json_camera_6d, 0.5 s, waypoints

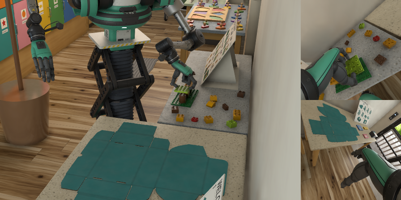R -422 -110 1655, -2 90 44, 44 40 -81, 96, tips 15 -12 123, 21 106 124, 4 106 125, -13 107 122, -28 104 102. L 152 -52 1871, -3 91 42, -95 -15 26, 33, tips 16 -15 109, 15 -81 111, 6 -45 63, -10 -43 56, -22 -42 50. Base. Camera 843, 2 -90 -44
{"right": {"position": [-0.422, -0.110, 1.655], "rotation": [0.899, -0.179, 0.400, 0.438, 0.400, -0.805], "gripper": 0.096, "thumb": [0.015, -0.012, 0.123], "index": [0.021, 0.106, 0.124], "middle": [0.004, 0.106, 0.125], "ring": [-0.013, 0.107, 0.122], "little": [-0.028, 0.104, 0.102]}, "left": {"position": [0.152, -0.052, 1.871], "rotation": [-0.303, 0.391, -0.869, -0.953, -0.151, 0.264], "gripper": 0.033, "thumb": [0.016, -0.015, 0.109], "index": [0.015, -0.081, 0.111], "middle": [0.006, -0.045, 0.063], "ring": [-0.010, -0.043, 0.056], "little": [-0.022, -0.042, 0.050]}, "base": [0.000, 0.000, 0.000]}

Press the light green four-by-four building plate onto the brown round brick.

{"right": {"position": [-0.422, -0.110, 1.656], "rotation": [0.899, -0.179, 0.400, 0.438, 0.400, -0.805], "gripper": 0.096, "thumb": [0.015, -0.012, 0.123], "index": [0.021, 0.106, 0.124], "middle": [0.004, 0.106, 0.125], "ring": [-0.013, 0.107, 0.122], "little": [-0.028, 0.104, 0.102]}, "left": {"position": [0.154, -0.035, 1.879], "rotation": [-0.302, 0.390, -0.870, -0.953, -0.152, 0.263], "gripper": 0.018, "thumb": [0.016, -0.025, 0.107], "index": [0.016, -0.070, 0.108], "middle": [0.006, -0.044, 0.063], "ring": [-0.010, -0.043, 0.055], "little": [-0.022, -0.042, 0.050]}, "base": [0.000, 0.000, -0.001]}
